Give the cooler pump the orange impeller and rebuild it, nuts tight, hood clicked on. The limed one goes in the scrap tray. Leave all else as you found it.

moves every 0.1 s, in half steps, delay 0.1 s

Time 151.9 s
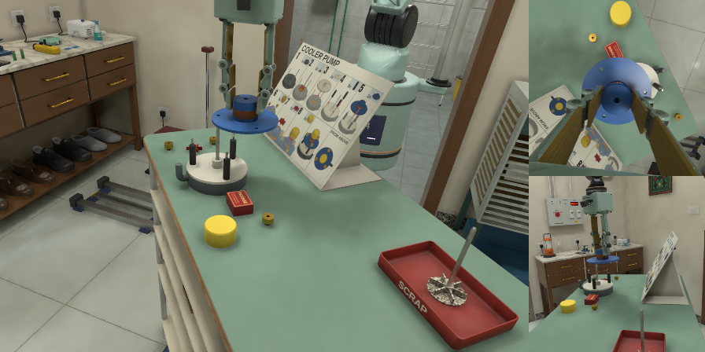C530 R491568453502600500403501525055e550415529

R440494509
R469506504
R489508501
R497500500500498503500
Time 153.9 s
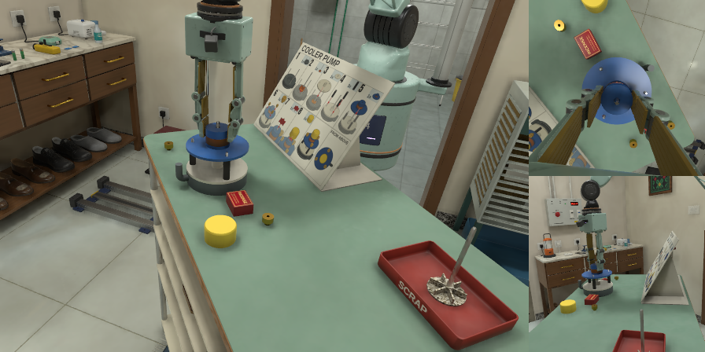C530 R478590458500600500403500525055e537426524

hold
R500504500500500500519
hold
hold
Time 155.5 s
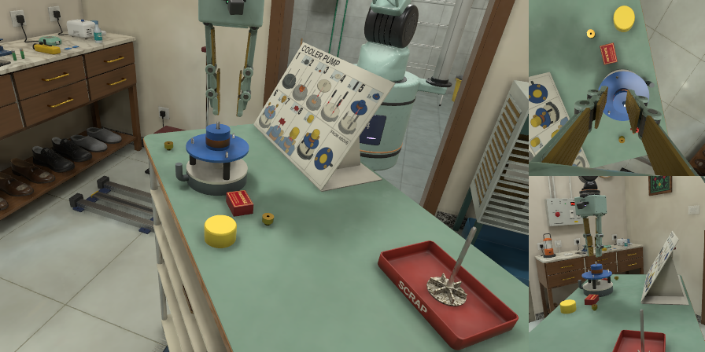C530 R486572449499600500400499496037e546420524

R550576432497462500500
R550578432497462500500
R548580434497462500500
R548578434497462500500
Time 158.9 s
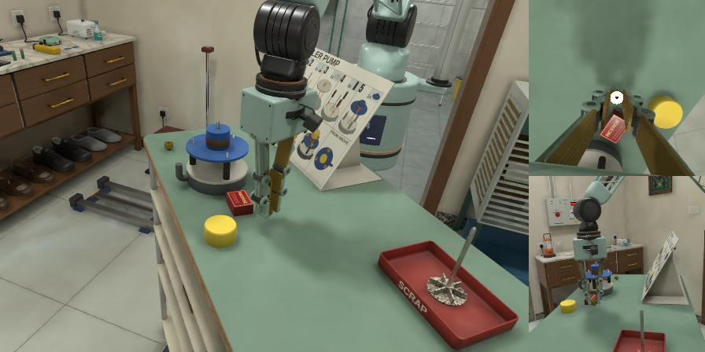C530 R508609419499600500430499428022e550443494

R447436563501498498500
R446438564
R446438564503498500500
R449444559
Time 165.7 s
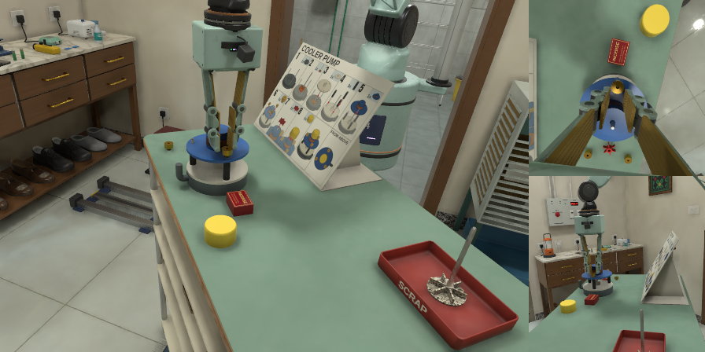C530 R483591448500600499410500457027e539429517

R524502463
R505500514
R480498555
R471500564
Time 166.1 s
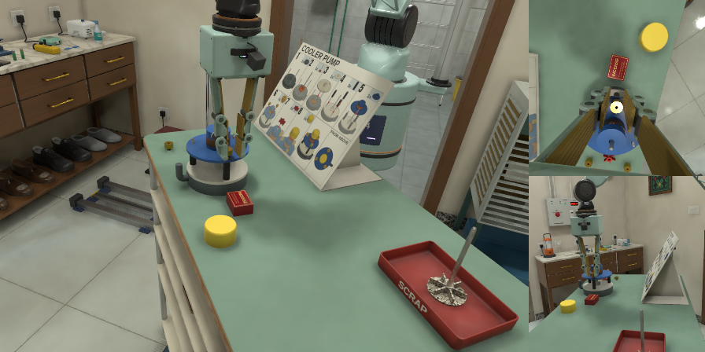C530 R487591441499600501410500457027e542431513

R478500536
R495500486
R518500443
R529500436
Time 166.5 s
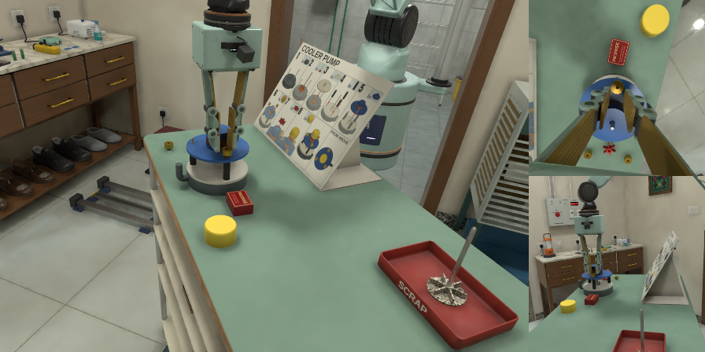C530 R484591446500600499410500457027e540430515

R525502464
R503500515
R481498558
R471498564
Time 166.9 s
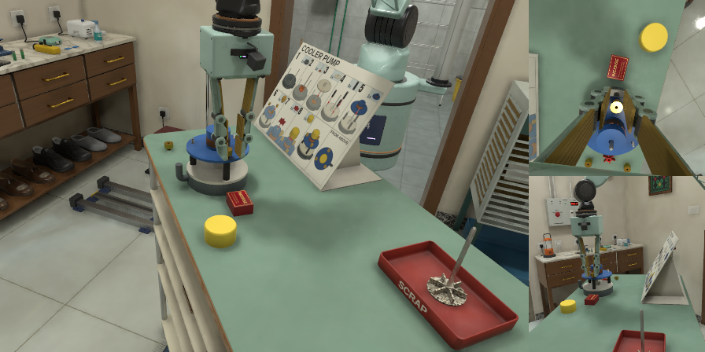C530 R487591441499600500410499457027e542431513

R478498536
R491502496
R505502474
R512500471
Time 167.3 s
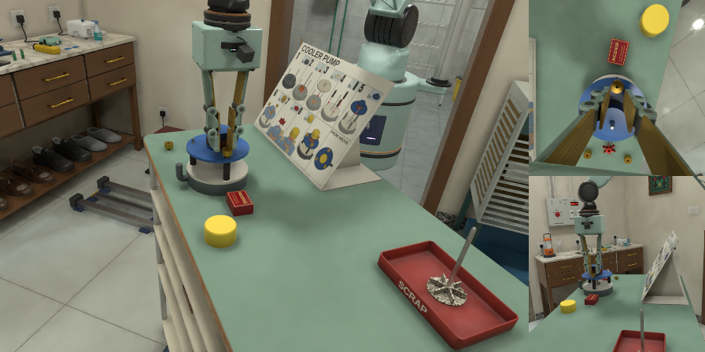C530 R483591448500600499410500457027e539429518

R509500482
R504500495
R502500501
hold
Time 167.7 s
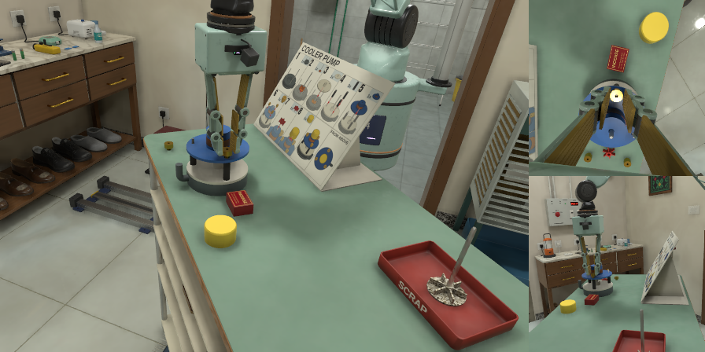C530 R485591445500600500410500457026e540430515

hold
hold
R498500496
R497500490500502500500
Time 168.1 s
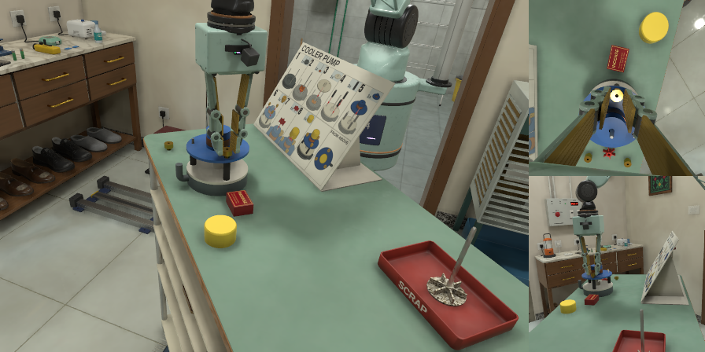C530 R484591445500600500410500457026e540430515

R507500475
R515500461
R516500469
R510500497
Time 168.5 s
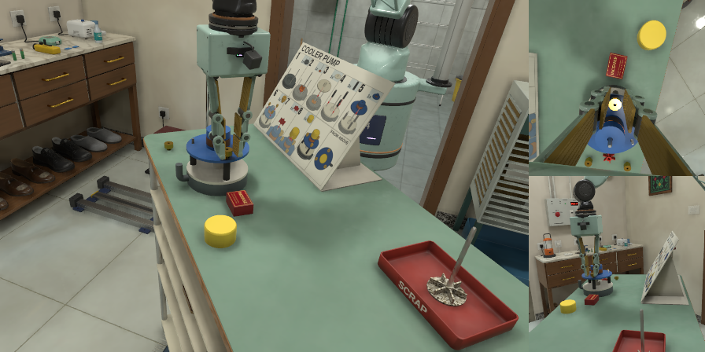C530 R487591440500600501409500458026e541431513

R492498540
R473500565
R473500552
R485498513
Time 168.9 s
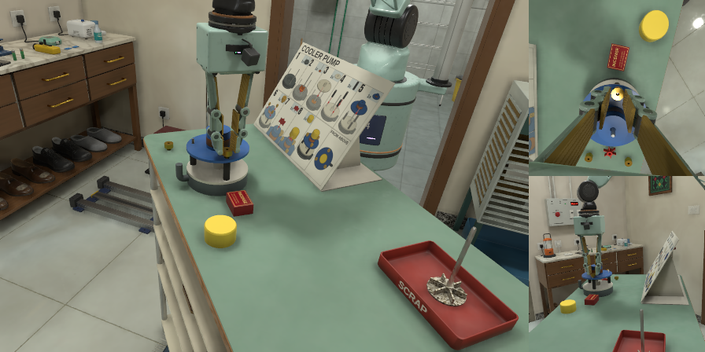C530 R483591449499600499409499458026e540428518

R508500460
R526500434
R526502447
R515502487
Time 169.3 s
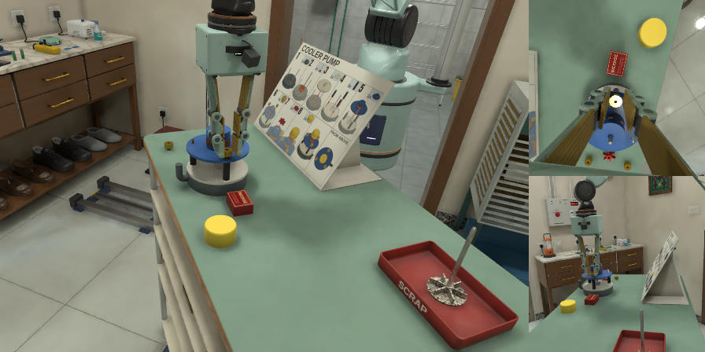C530 R486591440500600501410501457026e540431514

R494498538
R473498565
R473498555
R482498517
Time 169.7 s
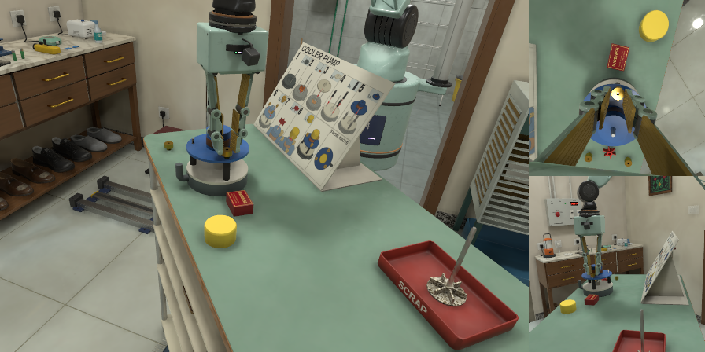C530 R484591448499600499410498457026e541429516

R499504479
R510502470
R511502476
R509500489500496500503
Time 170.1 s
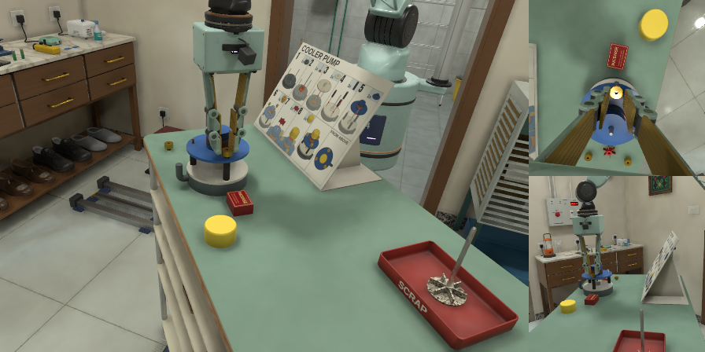C530 R484591445500600500410500457026e539430516

R504498498500472500500
R503500500498446499500
R500500500498432499500
R499500502500434500500
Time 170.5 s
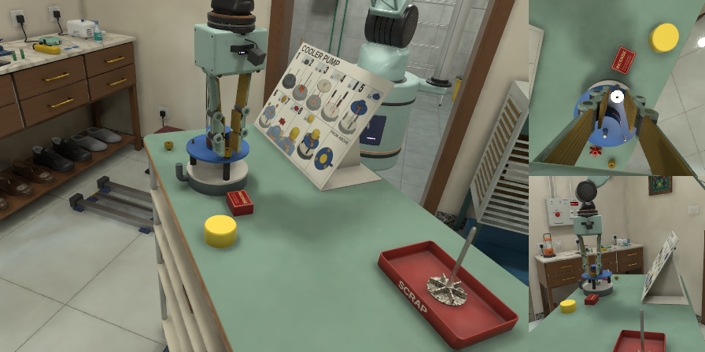C530 R485591445500600500424500435030e540430515

R500500500500460500500
R501500498500486500500
hold
R500500500500502500470
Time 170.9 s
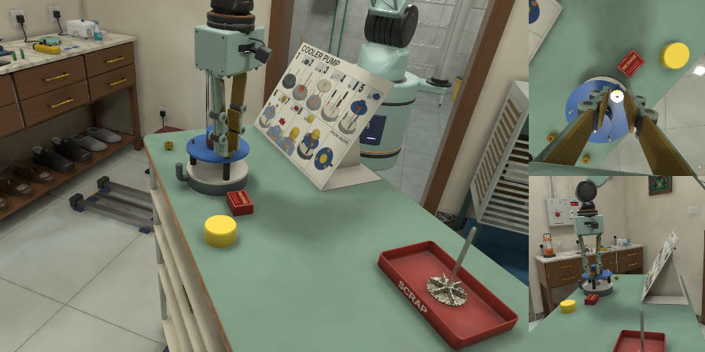C530 R485591445500600500443500418030e540430515

hold
R500500500
hold
hold
hold
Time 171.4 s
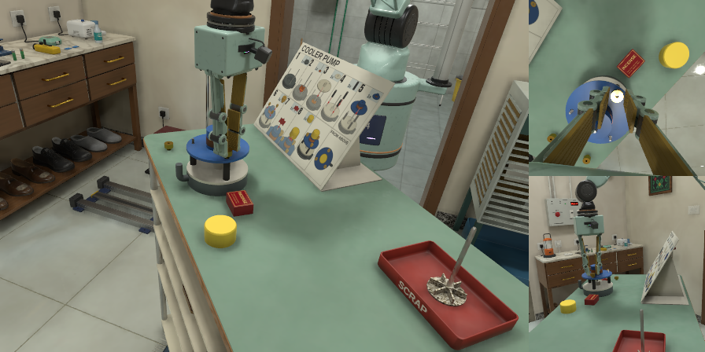C530 R485591445500600500442500418030e540430515

hold
hold
hold
hold
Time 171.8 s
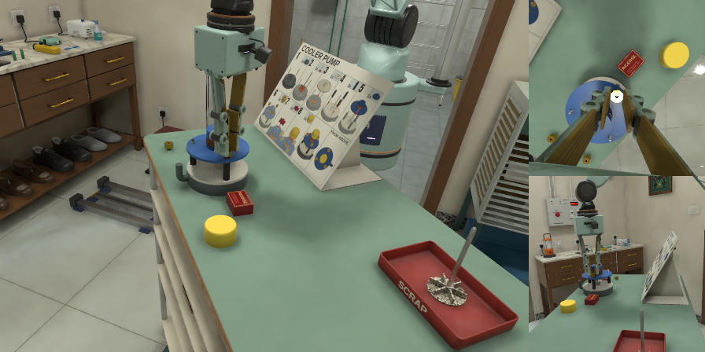C530 R485591445500600500442500418023e540430515

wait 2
R500500500500534500500
R500500500500568500500
R500500500500584500500
R500500500500584500500
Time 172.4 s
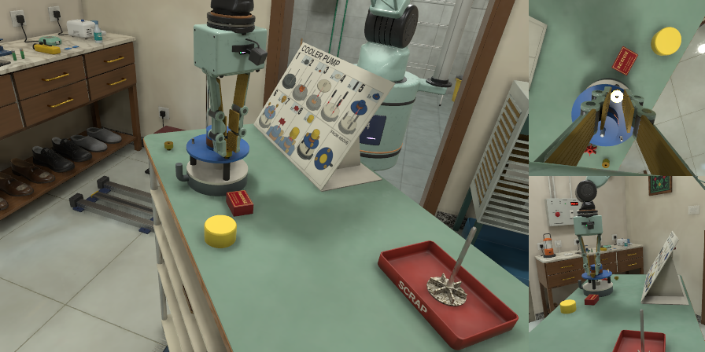C530 R485591445500600500415500447023e540430515

R500500500500584500500
R500500500500584500500
R500500500500584500500
R500500500500582500500
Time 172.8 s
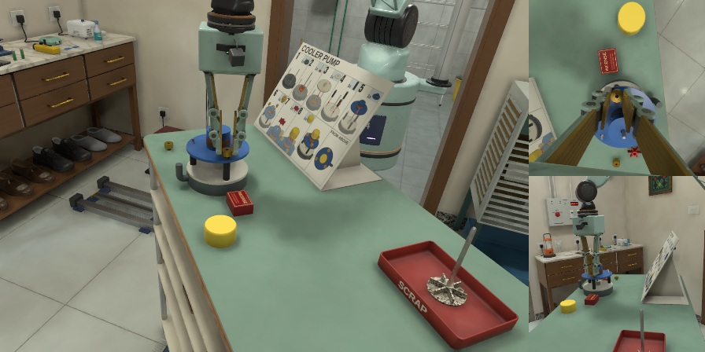C530 R485591445500600500400500498022e540430515

R500500500500564500500
R500500500500532500510
hold
hold
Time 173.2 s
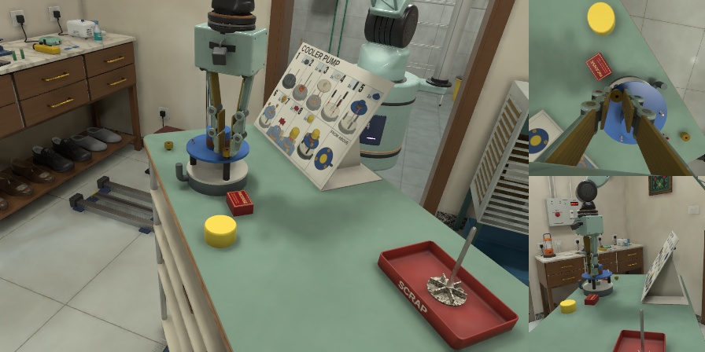C530 R485591445500600500406500533023e540430515

hold
hold
hold
R500482500
R500460500500500500504
